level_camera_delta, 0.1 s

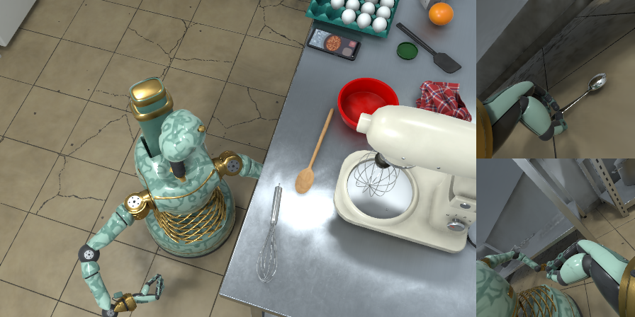R -346 1863 449, 39 5 92, 89 26 -39, 0, tips 11 34 104, 18 40 105, 3 41 105. L 150 2240 751, 2 100 -9, -99 3 10, 0, tips 15 -27 91, 16 -44 92, 5 -33 62. Camera 2273, -3 90 44, 100 3 0

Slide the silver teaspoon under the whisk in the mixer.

R500500500500500500500t500503499i500501500m500500500 L491493494500501501500t501491496i502508495m500500500
